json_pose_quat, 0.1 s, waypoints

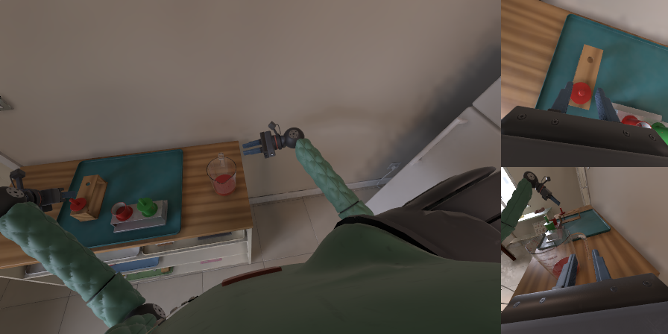R 660 -248 142, 31 92 -25, 95 -32 -1, 28. L 714 445 158, 54 -11 -83, -19 -98 0, 43. Base. Camera 126 -31 824, 53 -24 -82, -41 -91 0
{"right": {"position": [0.660, -0.248, 0.142], "rotation": [0.361, -0.645, -0.455, -0.496], "gripper": 0.028}, "left": {"position": [0.714, 0.445, 0.158], "rotation": [0.028, 0.953, -0.090, 0.287], "gripper": 0.043}, "base": [0.000, 0.000, 0.000]}

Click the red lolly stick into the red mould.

{"left": {"position": [0.715, 0.445, 0.150], "rotation": [0.029, 0.953, -0.094, 0.287]}}
